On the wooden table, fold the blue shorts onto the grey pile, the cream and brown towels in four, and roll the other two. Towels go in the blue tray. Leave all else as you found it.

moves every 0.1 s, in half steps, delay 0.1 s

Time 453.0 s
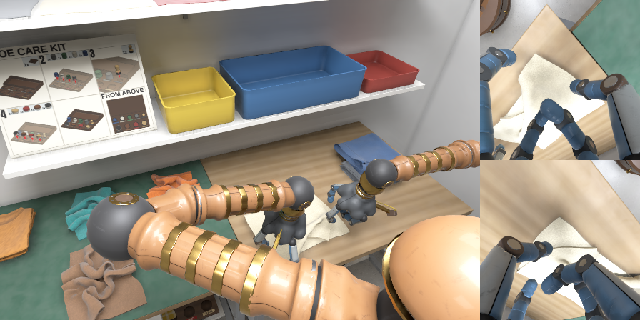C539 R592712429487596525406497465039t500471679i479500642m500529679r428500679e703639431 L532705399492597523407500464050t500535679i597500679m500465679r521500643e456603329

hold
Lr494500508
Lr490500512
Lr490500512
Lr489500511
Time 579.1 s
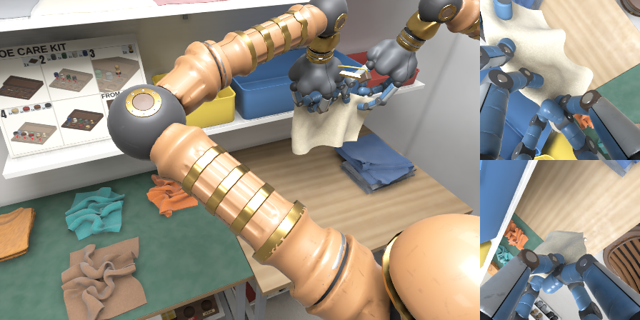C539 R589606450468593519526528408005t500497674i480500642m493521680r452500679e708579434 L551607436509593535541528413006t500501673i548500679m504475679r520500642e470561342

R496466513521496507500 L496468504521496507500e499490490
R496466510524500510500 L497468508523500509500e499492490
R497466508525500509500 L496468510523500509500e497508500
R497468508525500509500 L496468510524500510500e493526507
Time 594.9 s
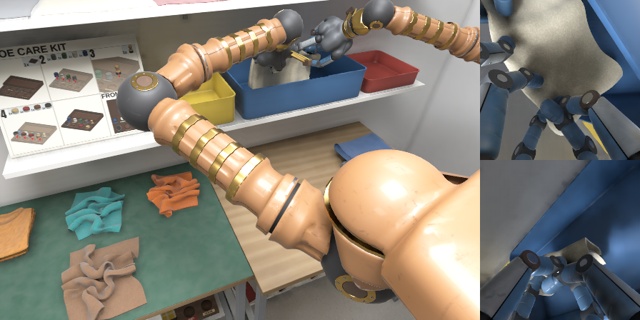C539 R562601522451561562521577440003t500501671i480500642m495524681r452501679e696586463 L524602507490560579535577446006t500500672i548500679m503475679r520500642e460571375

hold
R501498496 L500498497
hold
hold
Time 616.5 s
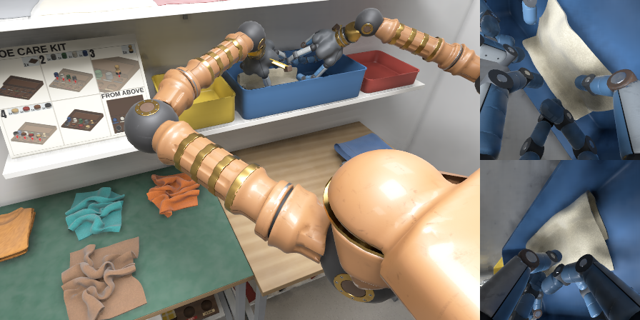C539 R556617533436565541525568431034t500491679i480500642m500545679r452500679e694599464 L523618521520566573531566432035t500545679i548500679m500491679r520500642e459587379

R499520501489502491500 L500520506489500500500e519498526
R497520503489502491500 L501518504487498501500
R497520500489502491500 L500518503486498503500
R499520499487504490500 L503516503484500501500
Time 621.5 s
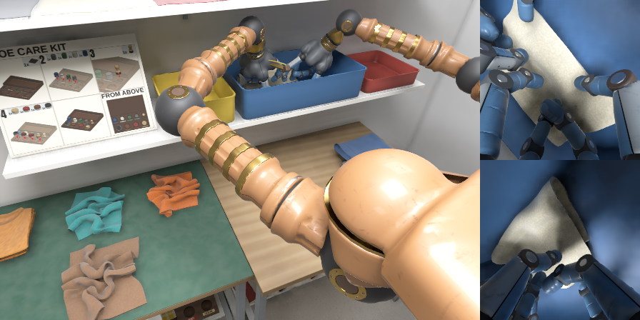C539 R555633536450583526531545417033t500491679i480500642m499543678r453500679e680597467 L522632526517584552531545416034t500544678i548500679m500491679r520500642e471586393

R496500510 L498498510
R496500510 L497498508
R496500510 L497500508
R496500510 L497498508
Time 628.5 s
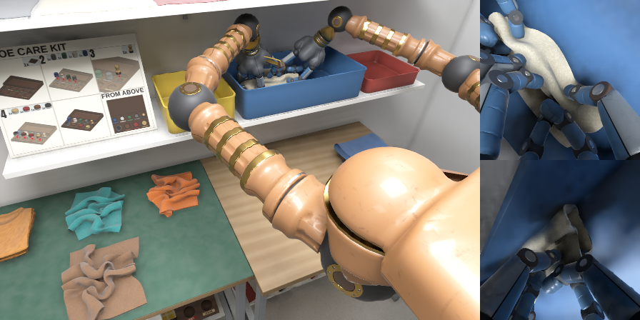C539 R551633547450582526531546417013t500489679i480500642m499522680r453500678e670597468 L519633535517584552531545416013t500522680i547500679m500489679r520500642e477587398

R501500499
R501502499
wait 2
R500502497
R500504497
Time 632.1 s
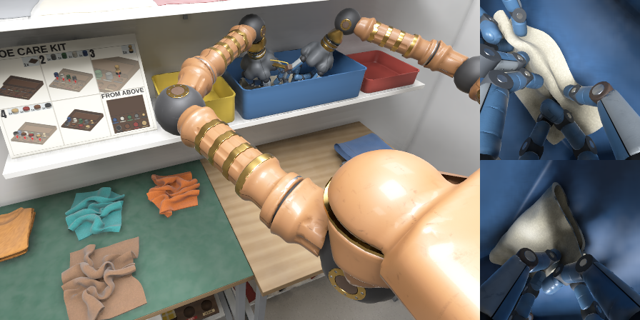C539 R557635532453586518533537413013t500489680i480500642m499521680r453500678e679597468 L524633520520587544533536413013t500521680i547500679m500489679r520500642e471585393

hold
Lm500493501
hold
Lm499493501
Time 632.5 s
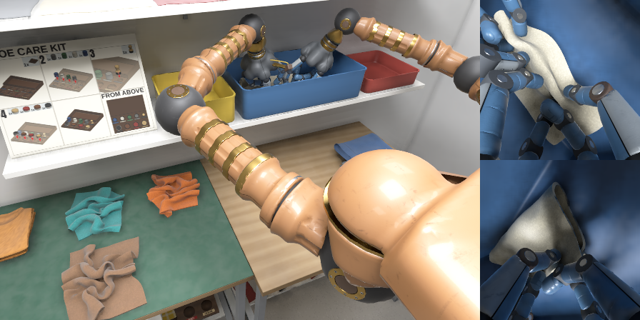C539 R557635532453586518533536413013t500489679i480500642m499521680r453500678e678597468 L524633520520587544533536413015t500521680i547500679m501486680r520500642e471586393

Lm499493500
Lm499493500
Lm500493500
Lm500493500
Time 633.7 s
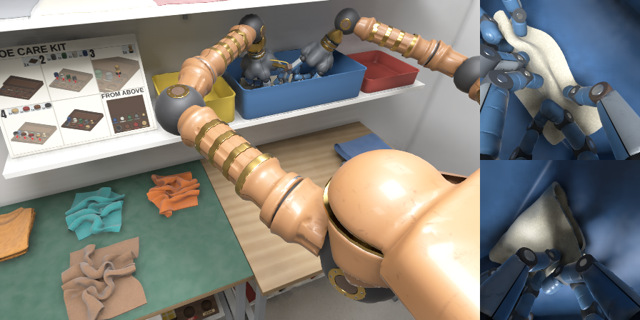C539 R557635532453586518533536413014t500487679i480500642m499521680r453500678e678597468 L525633520520587544533536413038t500520679i547500679m500463678r520500642e471586393

Rt500490499 Lm500490501
Rt500490499 Lm500489501
Rt500490499
Rt500489499
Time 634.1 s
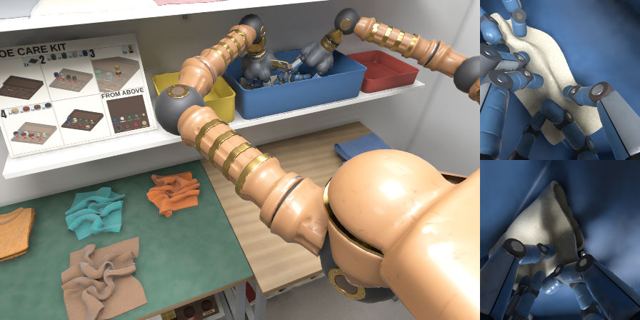C539 R557635532453586518533536413026t500474677i480500642m499520679r453500678e678597468 L525633520520587544533536413049t500520679i547500679m500451679r520500642e471586393

Rt500486501
Rt500484502
Rt500482502
hold
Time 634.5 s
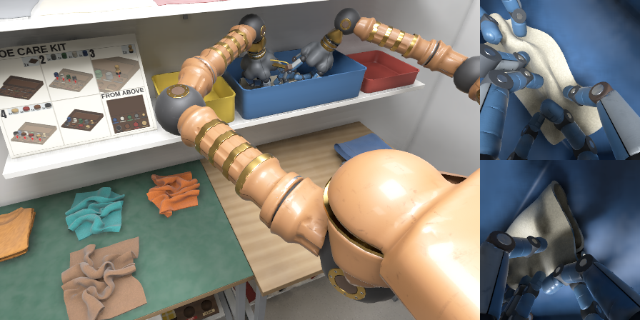C539 R557635532453586518533536413043t500457679i480500642m499520679r453500678e678597468 L525633520520587544533536413052t500520679i547500679m500449679r520500642e471586393

hold
hold
R500490500506500503500 L499490499507502502500
R500480503511500506500 L497482500513502502500
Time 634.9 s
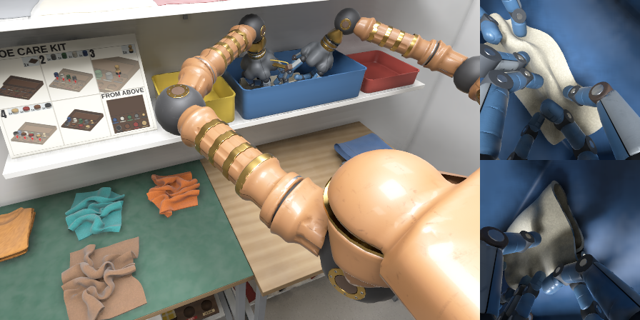C539 R556635532453586518533537413053t500448679i480500642m499520679r453500678e678597468 L525633521520587545533537413052t500520679i547500679m500449679r520500642e471586393

R497476503514500509500 L496478501516502502500
R497474500514500509500 L496478501517502500500
R500474500514498509500 L496480499516500502500
R501474499514498509500 L497480497516500502500m500499500
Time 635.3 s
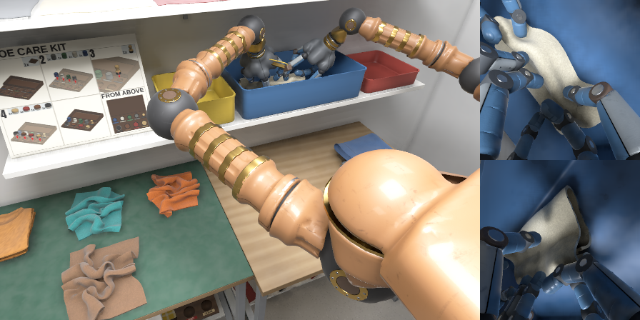C539 R556630533448581527531547417053t500447679i480500642m500520679r453500679e682597467 L524629522520582554531547418052t500520679i547500679m500449679r520500642e468586389

R501474496513498507500 L500478497517500500500e487500487
R503474497513498507500 L499478496516500499500
R501474496514498509500 L499478496516500499500
R501474496513498510500 L497480497514500500500
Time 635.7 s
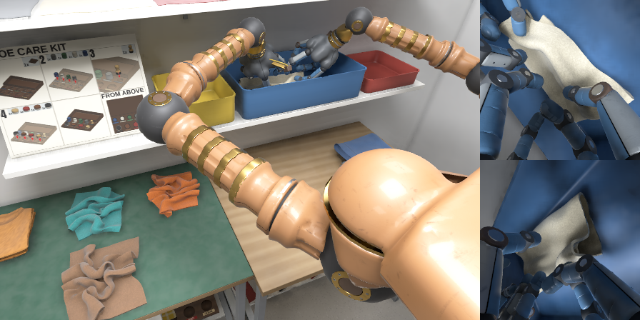C539 R556624533443575534529557423053t500447679i480500642m500520679r453500679e687598466 L523624522519575564531557424053t500520679i547500679m500448679r520500642e464585384

R503474497511498509500e516506496 L497480497514500500500
R503476497513496507500e513504496 L499480496514500500500e494510497
R502474493513498507500e511506497 L500476492514500500500e490502487
R503474492511500506500e511506497 L503474489511500500500e492500489
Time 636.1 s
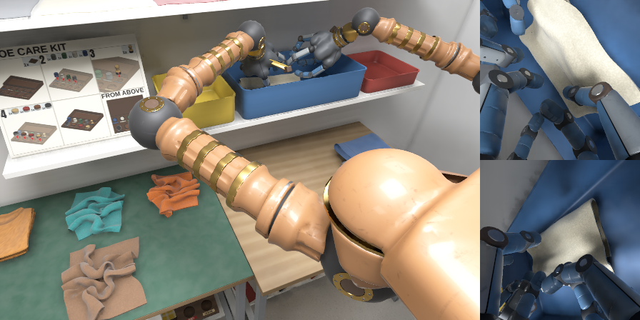C539 R556618533438567540527566430053t500447679i480500642m500520679r453500679e692598465 L523620522519568571531565430053t500520679i547500679m500448679r520500642e461586381

R504472490511498506500e509504497 L502472487508500500500e493500490
R504474490508498506500e509502497 L500476489508500500500
L502486493
R501494499501500501500
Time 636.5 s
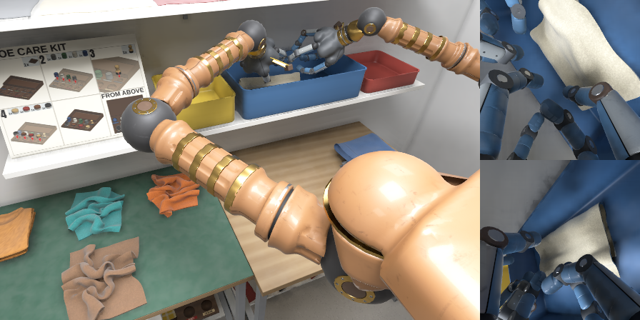C539 R557613532435562544524572435053t500447679i480500642m500520679r453500679e696598464 L523614520519563576531569435053t500520679i547500679m500448679r520500642e458585377

L501498499
hold
Lt500509498m500509500
Lm500507502
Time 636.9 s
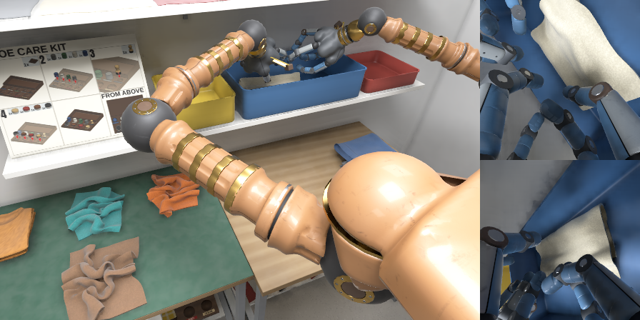C539 R557613532435562544524572435053t500447679i480500642m500520679r453500679e696598464 L523614520519563576531569435053t500520679i547500679m500448679r520500642e458585377

Lt500509498m500507502
L500498497t500512500m500507502
Lt500515501m500507501
Lt500516501m500507501
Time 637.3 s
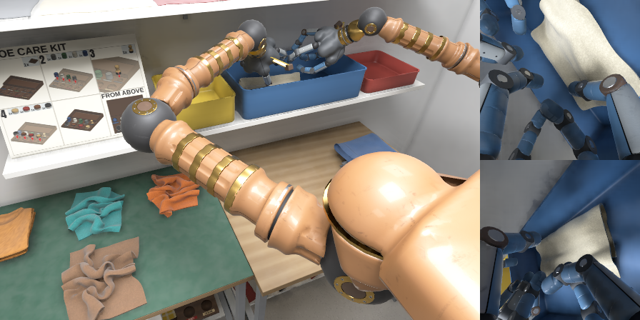C539 R557613532435562544524572435053t500447679i480500642m500520679r453500679e696598464 L523614520519563576531569435058t500534677i547500679m500457681r520500642e458585377

Lt500517501m500507501
Lt500515501m500507501
Lm500507501
Lm500507500
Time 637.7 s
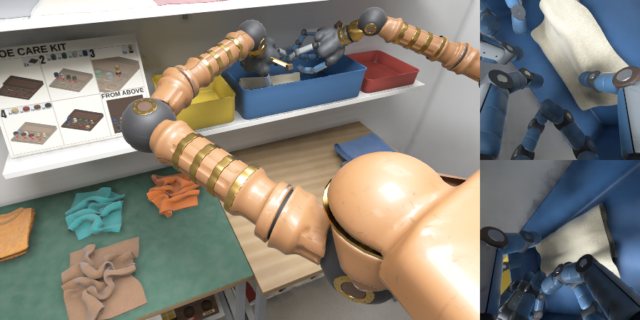C539 R557613532435562544524572435053t500447679i480500642m500520679r453500679e696598464 L523614520519563576531569435071t500555679i547500679m500465683r520500642e458585377

Lm500507500
Lm500507500
Lm500508499
Rt500513500m500507500 Lm500509498
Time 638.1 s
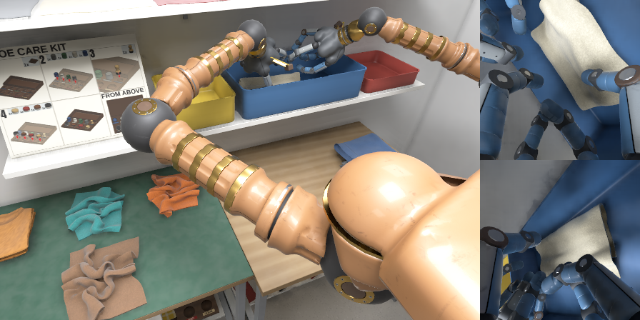C539 R557613532435562544524572435053t500447679i480500642m500520679r453500679e696598464 L523614520519563576531569435065t500557679i547500679m500473683r520500642e458585377

Rt500508504 Lm500511497
Rt500508504m500507500 Lm500511497
Rt500509503m500507500
Rt500509502m500507499
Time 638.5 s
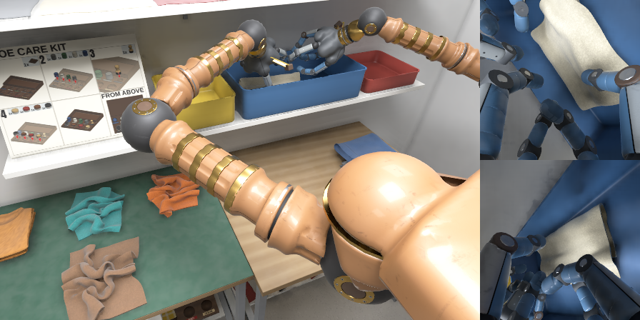C539 R557613532435562544524572435050t500457683i480500642m500527679r453500679e696598464 L523614520519563576531569435053t500557679i547500679m500485680r520500642e458585377

Rt500510501m500507499
Rt500513499m500507499
Rt500516497m500508499
Rt500517495m500509500
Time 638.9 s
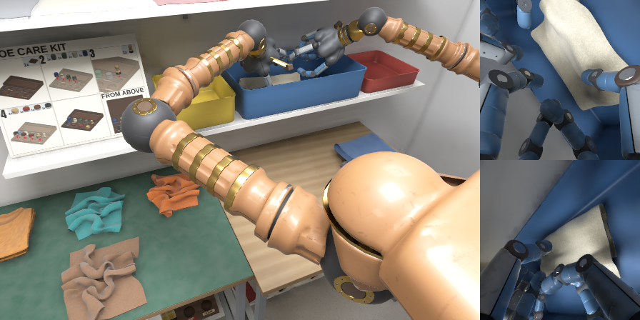C539 R557613532435562544524572435043t500472684i480500642m500535678r453500679e696598464 L523614520519563576531569435050t500557679i547500679m500488679r520500642e458585377

Rt500513496m500510501
Rm500511501
Rm500511501
Rm500511501
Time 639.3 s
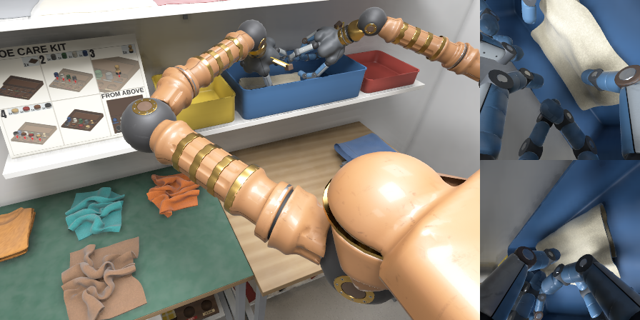C539 R557613532435562544524572435039t500487679i480500642m500546678r453500679e696598464 L523614520519563576531569435050t500557679i547500679m500488679r520500642e458585377

Rm500509500
R500508500494498497500m500506500 L503506500497502497500
R501516501489498497500 L506516503493504493500
R500520503484498498500 L504520504489504491500
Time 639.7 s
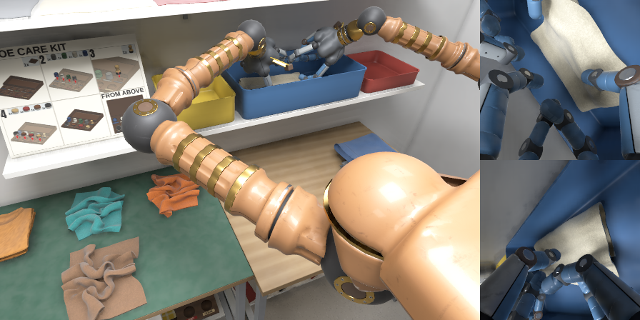C539 R557614532435564541526570433049t500488679i480500642m500556679r453500679e695598464 L523615520521564574531568433050t500557679i547500679m500488679r520500642e458586377

R500520503484498498500 L504520504489504491500
R500518500486498497500 L504518504490502493500
R501516499484498496500 L506516503489502494500
R501516499483500494500 L504516501489502494500e517506523
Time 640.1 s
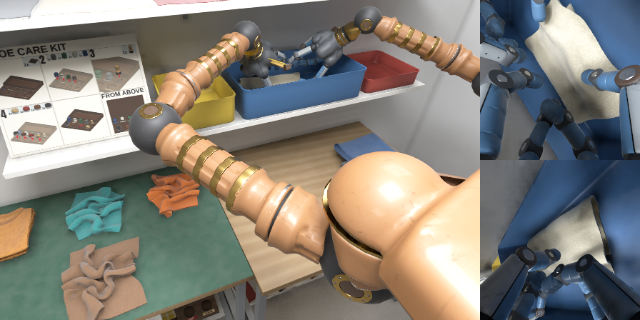C539 R557619533436569533528561426049t500488679i480500642m500557679r453500679e692600465 L524620522526568568534560427050t500557679i547500679m500488679r520500642e460590380

R500518500484500496500 L503518503487502493500
R499516499484500496500 L501516501484502496500
R501516499483500491500 L503516503483502497500
R503514500483500491500 L500514503483500500500
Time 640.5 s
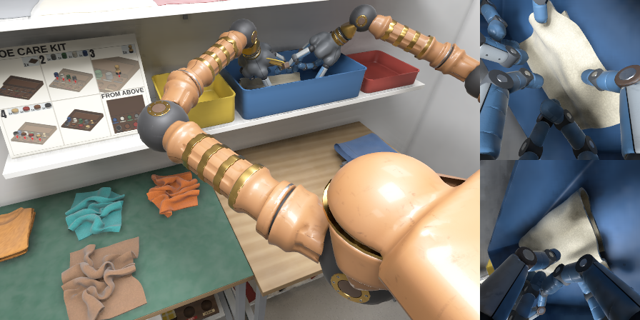C539 R557624533439575523530550419049t500488679i480500642m500557679r453500679e688600466 L525625523531574560535550420050t500557679i547500679m500488679r520500642e463591384

R501516499483500494500 L501514501483500500500
R501516499483500491500e463490505 L500512500482500501500
R500516497483502491500e457486508 L499512501480500503500
R500516497483502491500e455492508 L497512500479500504500
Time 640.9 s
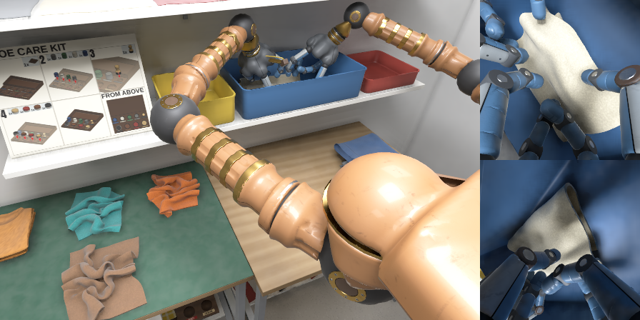C539 R557628533443582513533536413049t500488679i480500642m500557679r453500679e682599467 L525629523531582549534538414050t500557679i547500679m500488679r520500642e468590390

R501516499485500490500 L499512499479500504500
R500510497490500493500 L500508500486500503500
hold
hold
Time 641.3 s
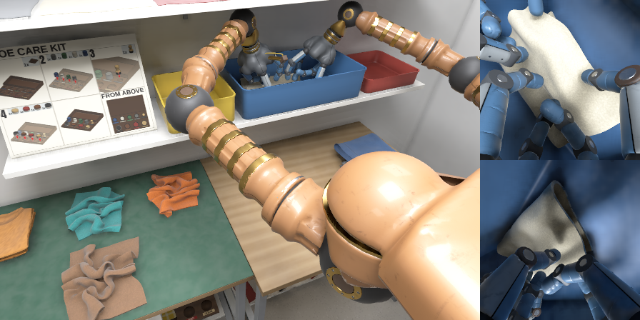C539 R557631533448585505534526410049t500488679i480500642m500557679r453500679e675597468 L525631524530588538534527410050t500557679i547500679m500488679r520500642e475588397

hold
hold
R501504499 L500502497
R501510499 L500508497
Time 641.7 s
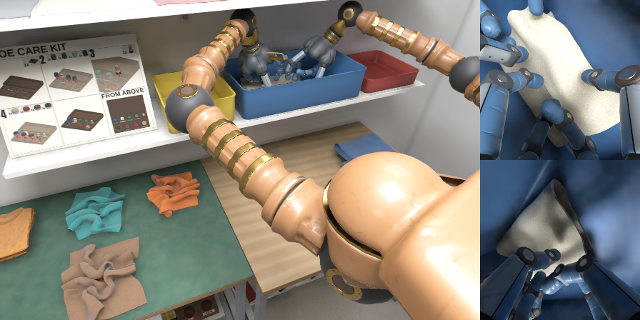C539 R558631533448585505534526410049t500488679i480500642m500557679r453500679e675597468 L525631523529588538534527410050t500557679i547500679m500488679r520500642e476587397

hold
R500500497
hold
hold
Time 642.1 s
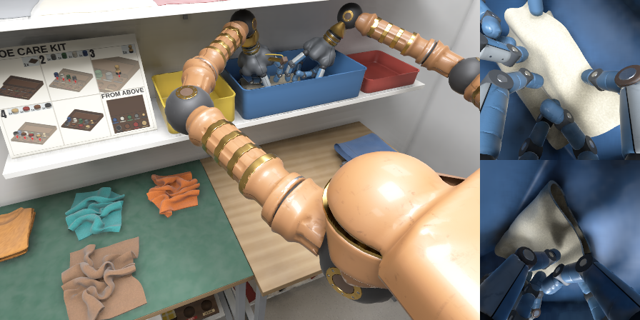C539 R558633533448585505534526410049t500488679i480500642m500557679r453500679e675598468 L525632523529588538534527410050t500557679i547500679m500488679r520500642e475588397

R500500497 L500500497
R500502497
hold
hold
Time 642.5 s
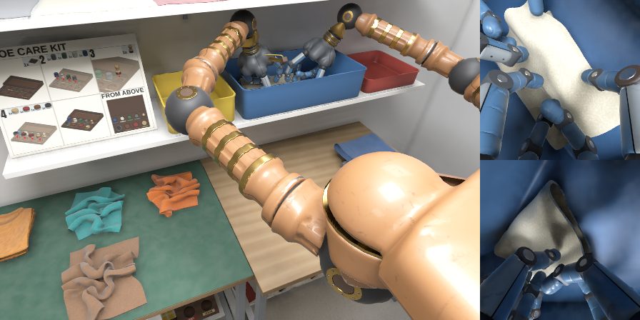C539 R558633533448585505534526410049t500488679i480500642m500557679r453500679e675598468 L524633523529588538534527410050t500557679i547500679m500488679r520500642e475588397

hold
L500500497
R500500497 L500502497
hold
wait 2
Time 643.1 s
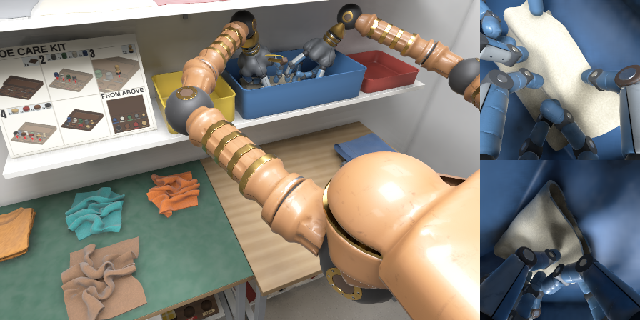C539 R557633533448585505534526410049t500488679i480500642m500557679r453500679e675598468 L524633523529588538534527410050t500557679i547500679m500488679r520500642e475589397

R501500496
R501502496
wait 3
R500500497
hold
R500500497
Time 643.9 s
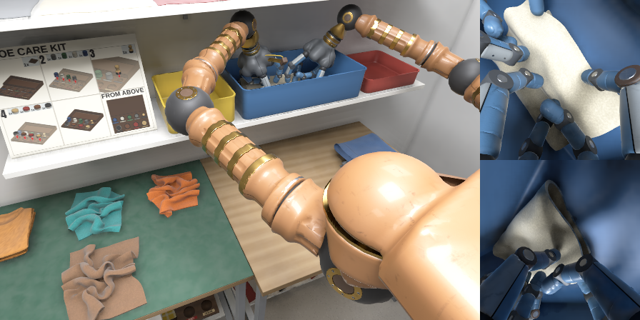C539 R558634533448585505534526410049t500488679i480500642m499557679r453500679e676599468 L524633523529588538534527410050t500557679i547500679m500488679r520500642e475589397

hold
hold
R500500497
R500502497
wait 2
R500502497
hold
R500502497
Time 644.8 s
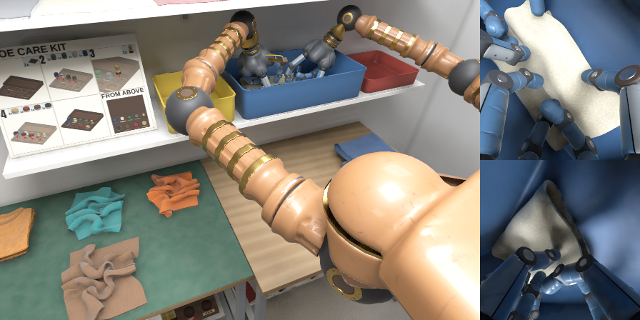C539 R558634533448585504534525409048t500488679i480500642m498556678r453500679e676599468 L524633523529588538534527410050t500557679i547500679m500488679r520500642e475589397

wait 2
R497502503 L500498500
R496502507 L499500504
R496500510 L497500506
R496500510 L497500506
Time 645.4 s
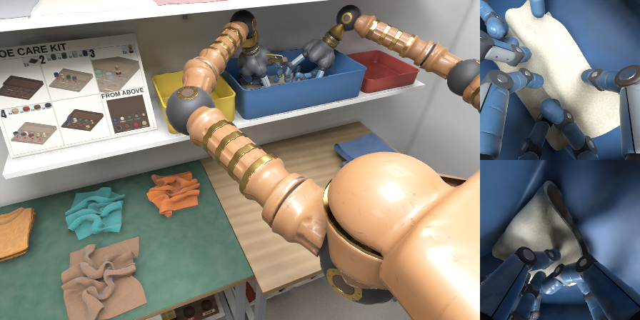C539 R557634534448585504534525409048t500488679i480500642m498556678r453500679e674599468 L524633524529588538534527410050t500557679i547500679m500488679r520500642e476589397

R497500508 L497498506
R497500508 L497498506
R494500508 L497498506
R494500508 L499500504
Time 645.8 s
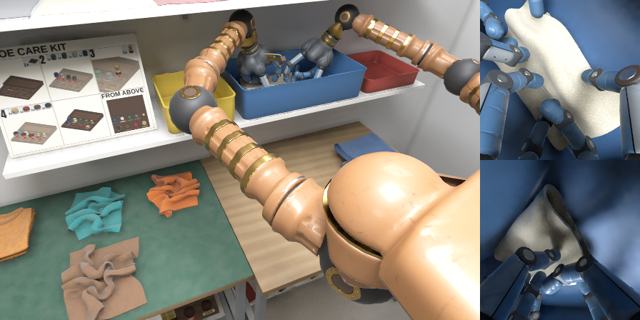C539 R557634536448586504534525409049t500488679i480500642m498556678r453500679e672599468 L523633526530588538534527410050t500557679i547500679m500488679r520500642e477589399

R497500508 L499500504e514498511
R497500508 L497498506
R496500510 L497498506
R496500510 L499500504
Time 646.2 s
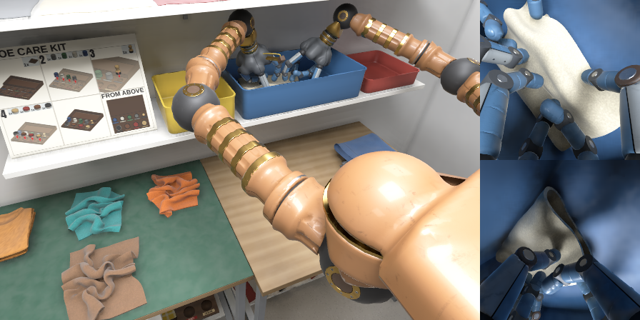C539 R556634538448586504534525409049t500488679i480500642m498556678r453500679e669599468 L523633528529588538534527410050t500557679i547500679m500488679r520500642e479588400

L499498501
hold
hold
hold
Lm500493501
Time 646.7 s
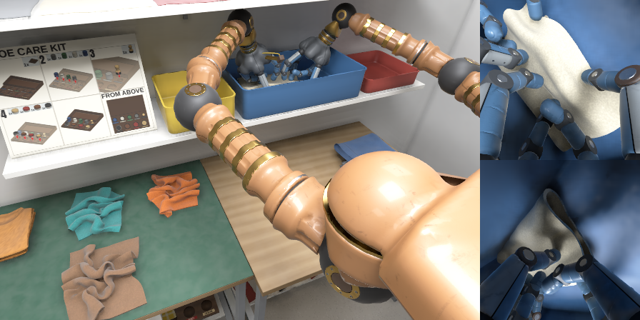C539 R555634540448586504534525409049t500488679i480500642m498556678r453500679e668598469 L522633529529588538534527410050t500557679i547500679m500488679r520500642e479588401

hold
Lm500493501
Lm500493500
Lm500493500
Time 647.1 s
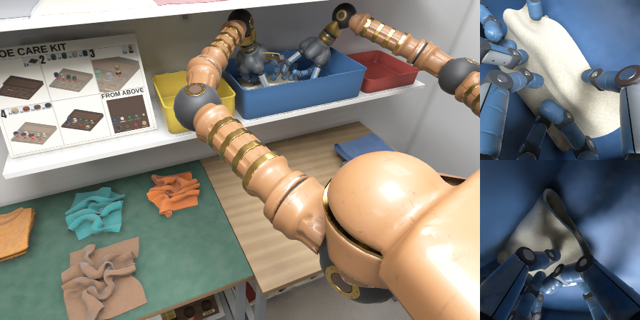C539 R555634540448586504534525409049t500488679i480500642m498556678r453500679e668598469 L522633529529588538534527410057t500557679i547500679m500481680r520500642e479588400

Lm500493500
Lm500493500
Lm500493500
Lm500493500
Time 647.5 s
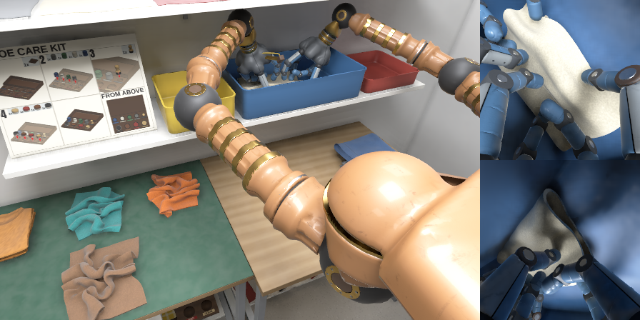C539 R555634540448586504534525409049t500488679i480500642m498556678r453500679e668598469 L522633529529588538534527410065t500557679i547500679m500473680r520500642e479588400

Lm500493499
Lm500493499
Lm500493499
Rt500491500 Lm500492500
